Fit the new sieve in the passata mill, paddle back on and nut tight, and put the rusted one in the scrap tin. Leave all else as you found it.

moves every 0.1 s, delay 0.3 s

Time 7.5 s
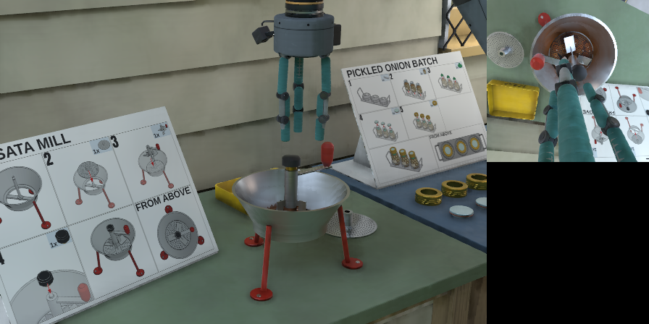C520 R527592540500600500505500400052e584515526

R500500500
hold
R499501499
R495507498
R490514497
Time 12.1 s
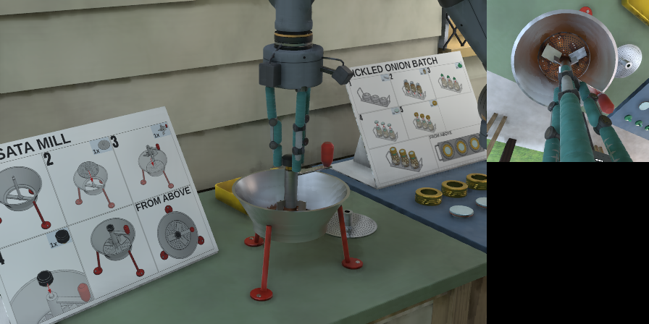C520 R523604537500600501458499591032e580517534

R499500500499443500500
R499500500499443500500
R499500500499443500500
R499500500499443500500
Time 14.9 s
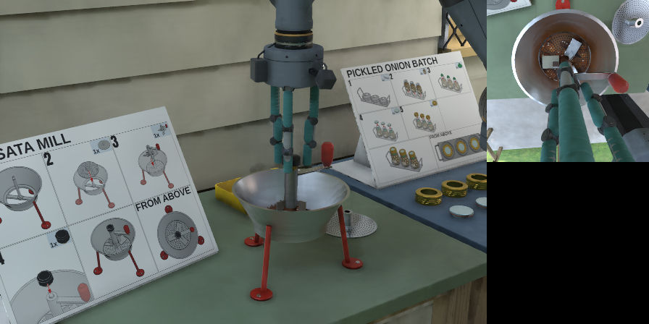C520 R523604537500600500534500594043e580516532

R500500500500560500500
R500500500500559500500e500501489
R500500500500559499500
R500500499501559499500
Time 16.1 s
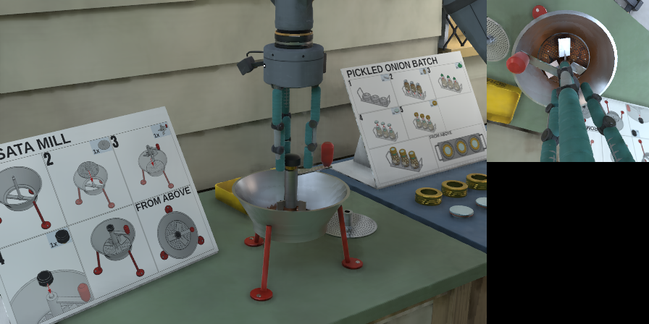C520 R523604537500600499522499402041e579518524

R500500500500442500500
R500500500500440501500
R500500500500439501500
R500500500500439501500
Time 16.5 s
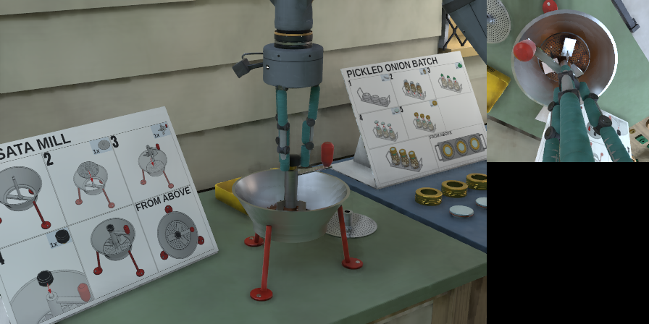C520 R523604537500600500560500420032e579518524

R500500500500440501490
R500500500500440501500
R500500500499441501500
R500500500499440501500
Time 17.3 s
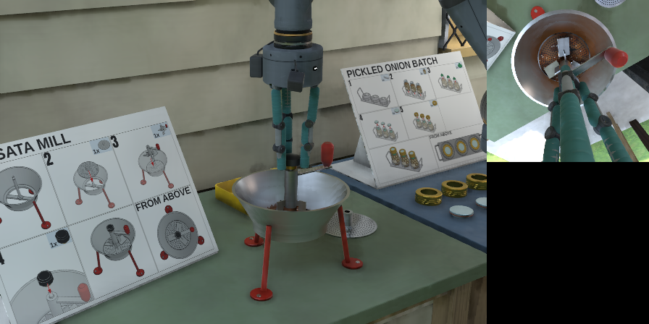C520 R523604537501600501565499576032e579517530

R500500500499441501500e501500504
R500500500499440500500
R500500500499440500500
R500500500499439500500
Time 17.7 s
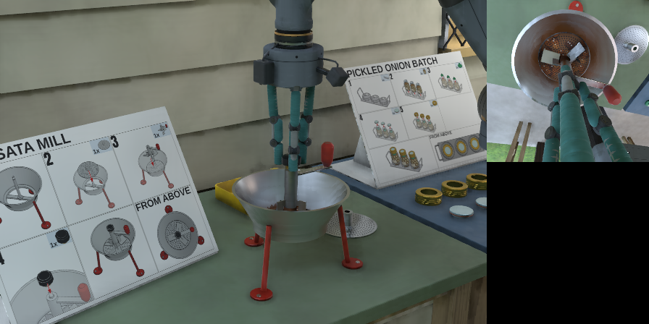C520 R523604537500600501481499598032e580517533

R500500500499440500500
R500500500499440500500
R500500500499440500500
R500500500499439500500
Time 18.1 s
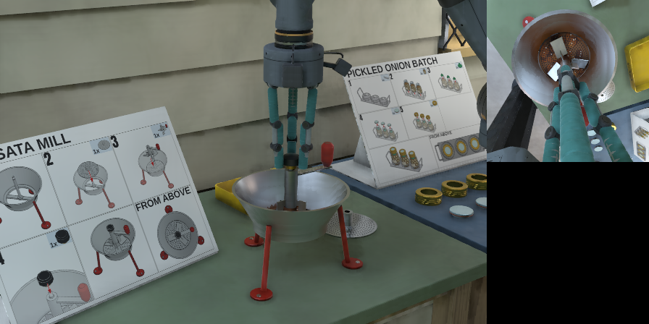C520 R523604537500600501411499546032e580517535

R500500500499440500500
R500500500499445500500
R500500500499465500500
R500500500499487500500
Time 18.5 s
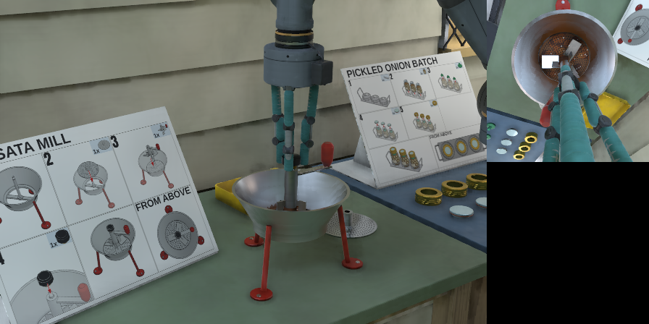C520 R523604537499600500408500460032e581518538

hold
hold
R500500500500501499511
R500500500500505499500
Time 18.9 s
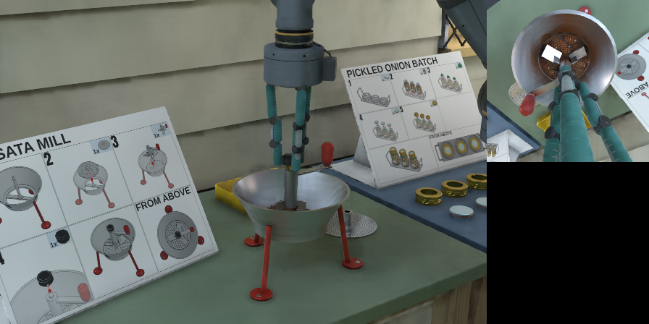C520 R523604537499600500433500426032e581518539

R500500500499526500500
R500500500499548500500
R500500500500558500500
R500500499500559499500
R500500499500560499500e499498492
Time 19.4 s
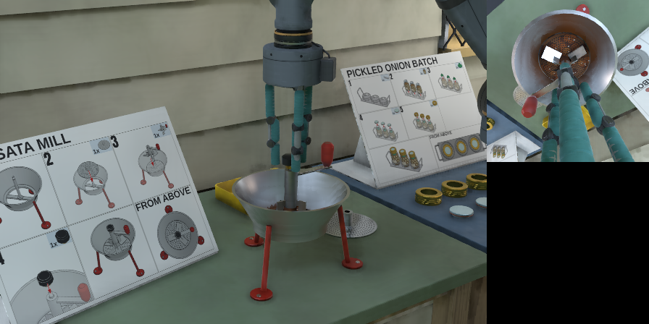C520 R523604537500600500422500437043e581518539

R500500500500561499500
R500500500500560500500
R500500500500560500500
R500500500500560500500
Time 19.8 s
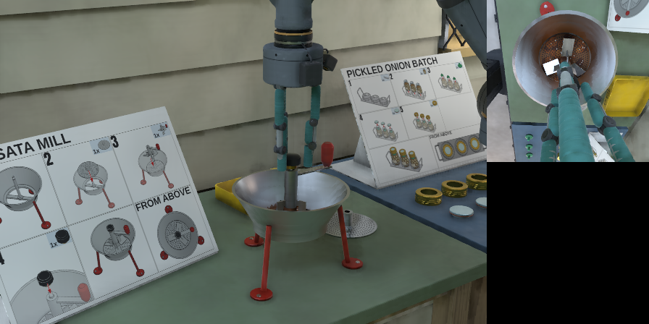C520 R523604537500600500402500520043e580517537

R500500500500560499500
R500500500500560499500
R500500501500559499500
R501500500500560500500
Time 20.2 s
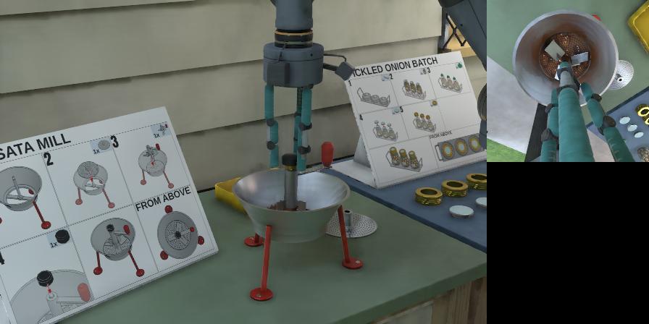C520 R523604537500600499454500589043e580517534

R500500500501560500500
R500500500501559499500
R500500500500559499500
R500500500500559500500
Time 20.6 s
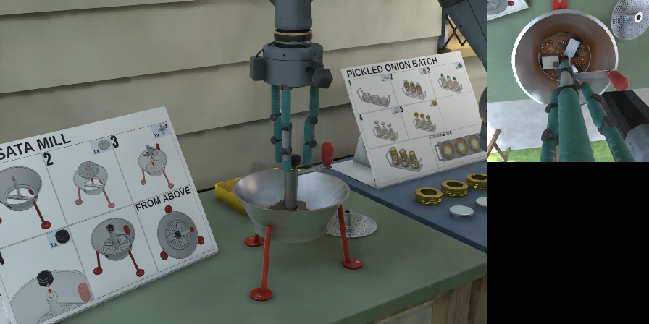C520 R523604537500600499541501591043e580517532

R500500500500561500500e500500489
R500500500500560500500
R500500499501560499500
R500500500501560499500
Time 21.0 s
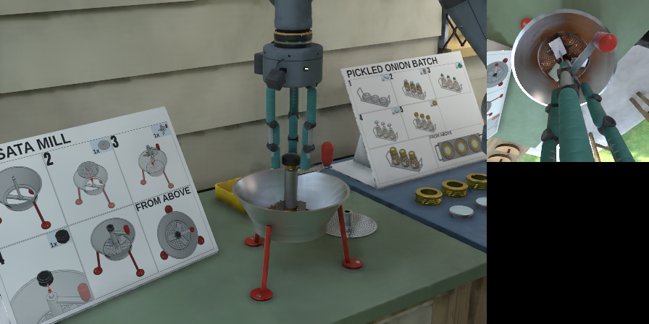C520 R523604537500600499599500516043e579517528

R500500500500561500500
R500500500500560500500
R500500500500555499481
R500500500500534499500
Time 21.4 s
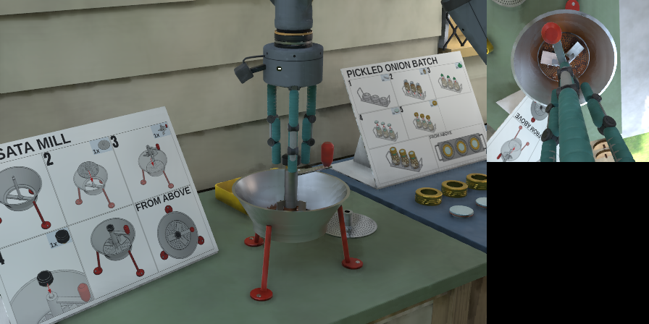C520 R523604537500600499581500441043e579517526

R500500500501508500500
R500500500501476500500
R500500500500452500500
R500500500500442500500
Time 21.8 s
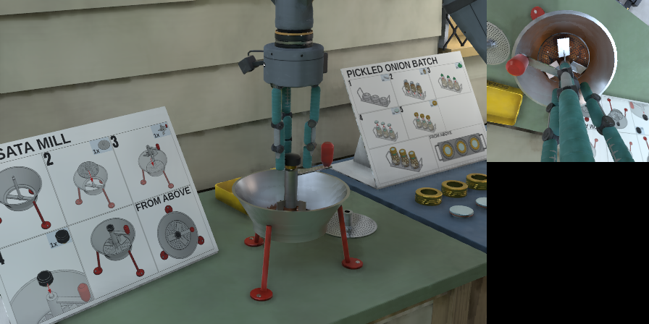C520 R523604537500600499520499402037e579518524

R500500500500440501500
R500500500500440501500
R500500500500439501500
R500500500499439501500
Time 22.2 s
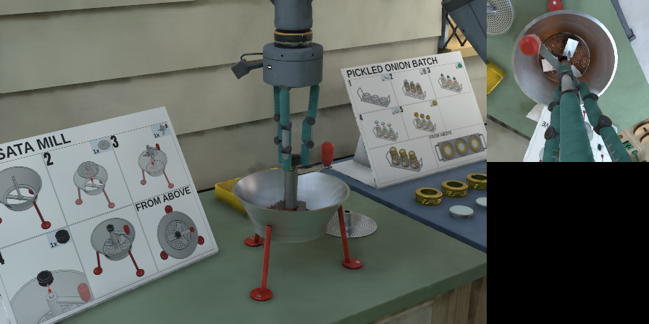C520 R523604537500600500570500428032e579517525

R500500500499439501500
R500500500499440501500
R500500500499440501500
R500500500499439501500
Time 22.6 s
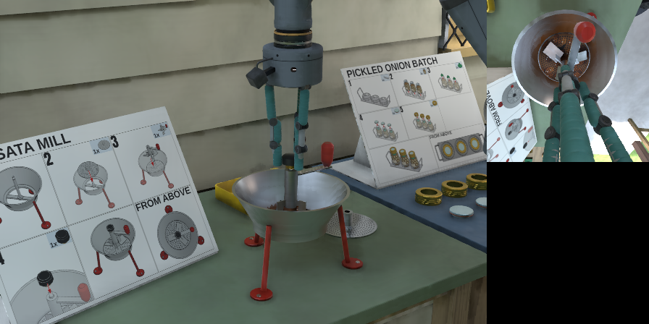C520 R523604537501600500600499509032e579517528

R500500500499440501500
R500500500499440501500
R500500500499440500500
R500500500499440500500e500501504
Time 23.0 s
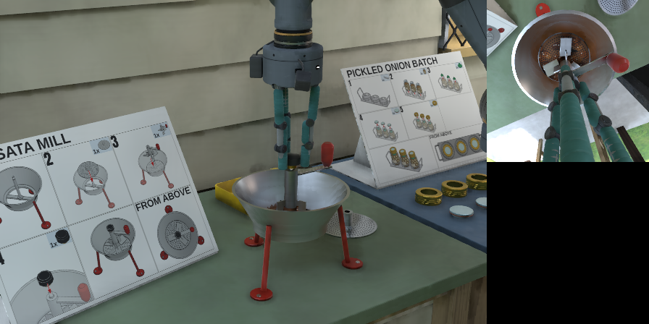C520 R523604537500600501545499589032e580516532

R500500500499440500500
R500500500499440500500
R500500500499440500500
R500500500499440500500
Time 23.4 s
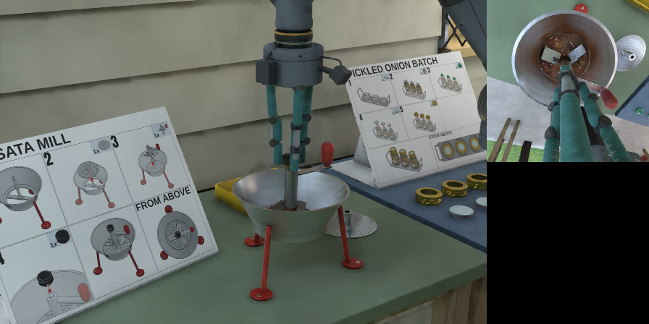C520 R523603537500600501459499591032e580517534

R500500500499439500500
R500500500500440500500
R500500500500439500500
R500500500500440500500
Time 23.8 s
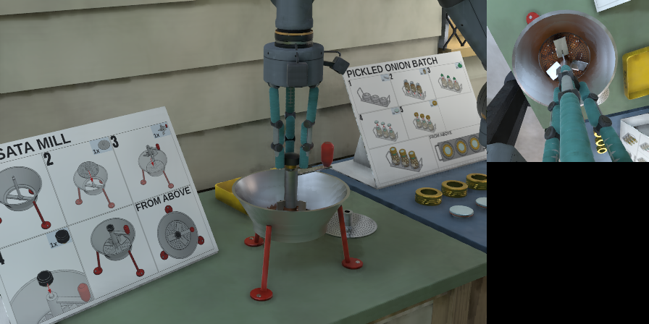C520 R523603537500600500406500535032e580517536

R500500500500445500500
R500500500500465500500
R500500500500487500500
hold
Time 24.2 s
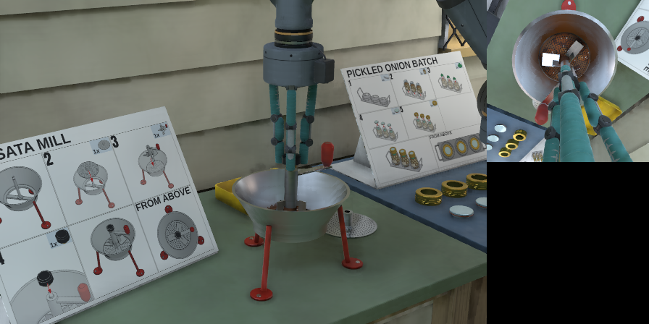C520 R523603537500600500414500449032e581518538

hold
R500500500500500500511
R500500500500505500500
R500500500500526500500
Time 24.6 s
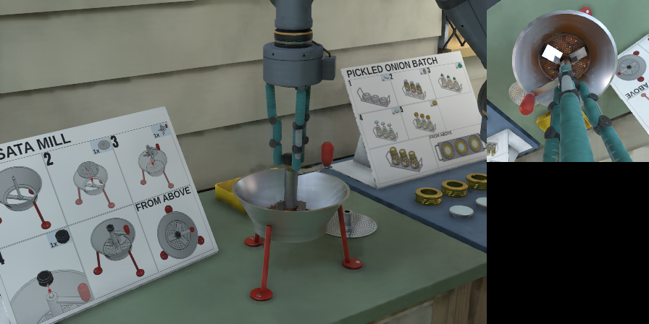C520 R523603537500600500434500425032e580518539

R500500500500548500500
R500500500500558500500
R500500500500560500500
R500500499500560499500e499497492
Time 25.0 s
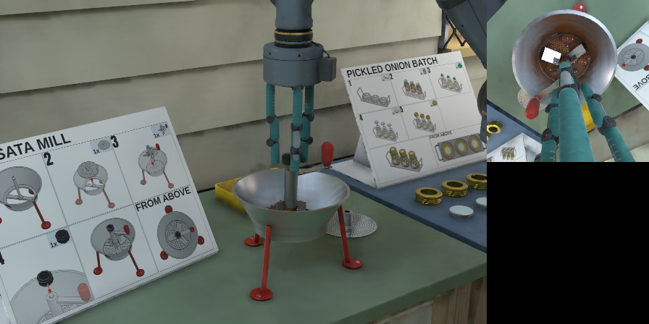C520 R523603537500600500417500444043e581518539

R500500499500560499500
R500500499500560500500
R500500501500560500500
R500500501500559500500
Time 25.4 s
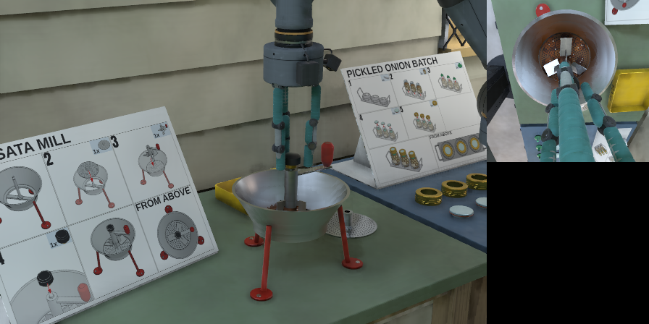C520 R523603537500600500404500529043e580517537

R500500500500560499500
R500500499500560499500
R500500500500560500500
R500500500500560500500
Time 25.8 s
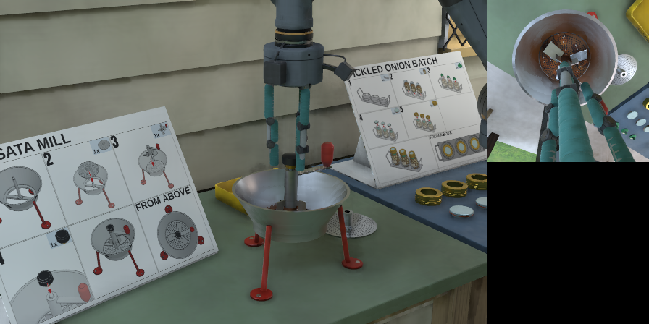C520 R523603537500600500474500596043e580517534

R500500500500559500500
R500500500500560499500
R500500500500560499500e499501490
R500500500501560500500
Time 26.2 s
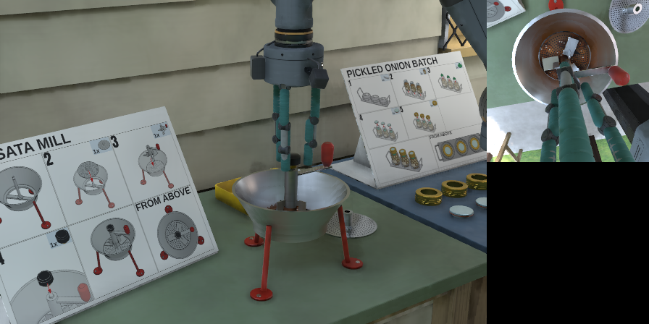C520 R523603537500600499549501587043e580516532

R500500500501560500500
R500500500500559499500
R500500501500560499500
R500500500500560499500
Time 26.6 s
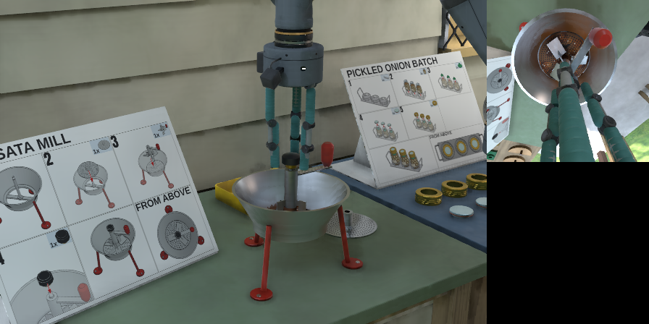C520 R523603537500600499599500517043e580517529

R500500499501556500481
R500500500501535500500
R500500500500508500500
R500500500500476500500
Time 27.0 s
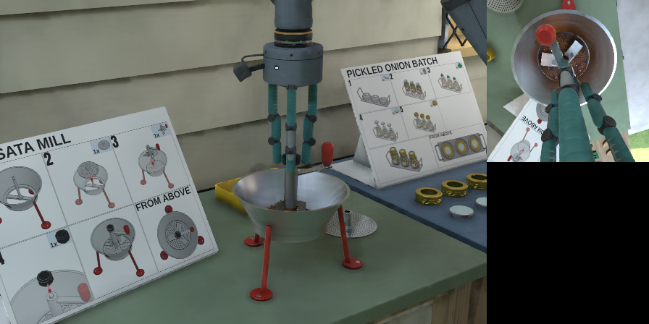C520 R523603537500600499576499434043e579517526

R500500500500452500500
R500500500500442500500
R500500500500440501500
R500500500500440501490
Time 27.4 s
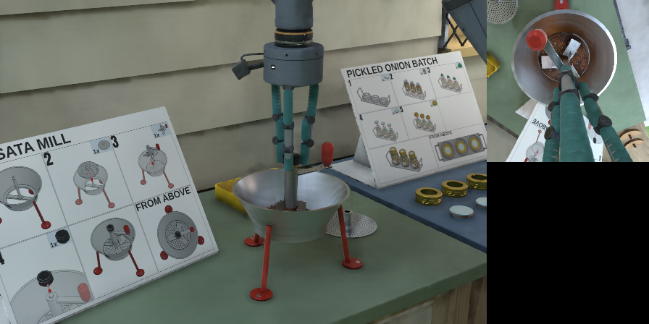C520 R523603537500600500579500438032e579517526

R500500500500440501500
R500500500500440501500
R500500500500440501500
R500500500499440501500
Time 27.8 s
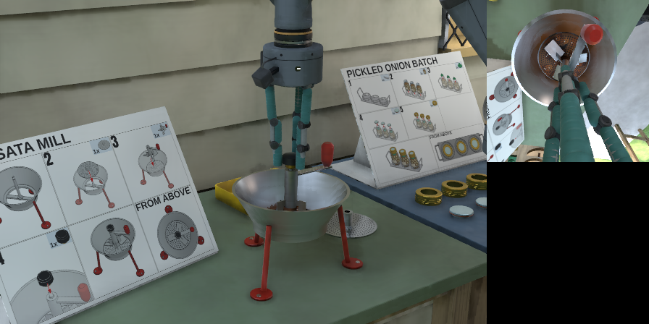C520 R523603537500600500598500522032e579517528

R500500500499440501500
R500500499499440501500
R500500499499441501500
R500500499499440501500e502500504
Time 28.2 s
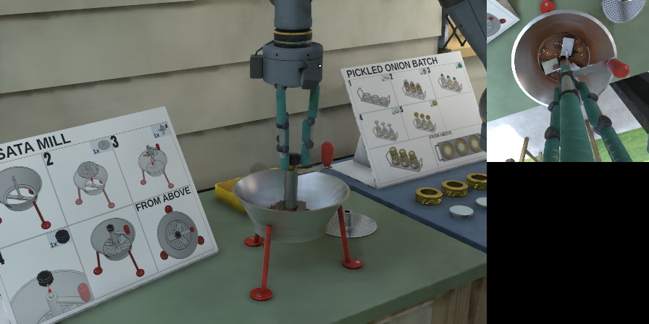C520 R523603537501600501533499594032e580517532

R500500499499440501500
R500500499499440500500
R500500499499440500500
R500500499499440500500
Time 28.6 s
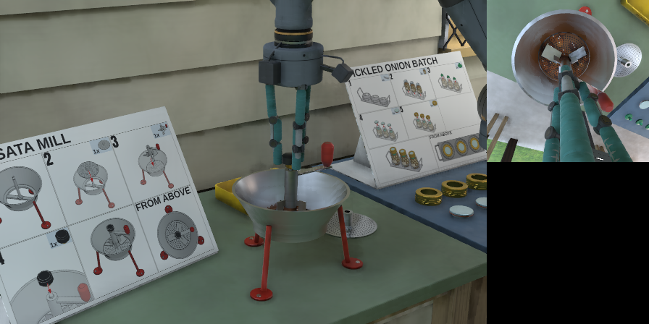C520 R523603537500600501458499591032e580517534

R500500499499439500500
R500500499499439500500
R500500499499440500500
R500500499499440500500
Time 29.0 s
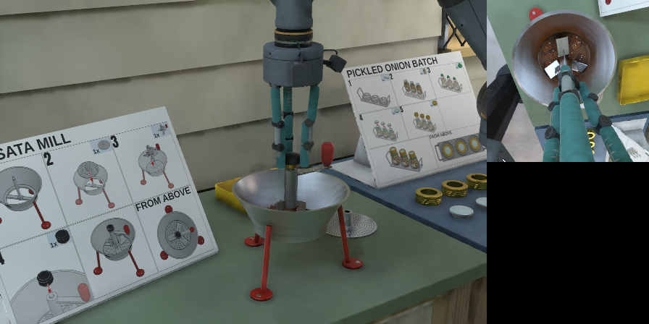C520 R523603537500600501401500513032e581517537

R500500499499444500500
R500500499499464500500
hold
hold
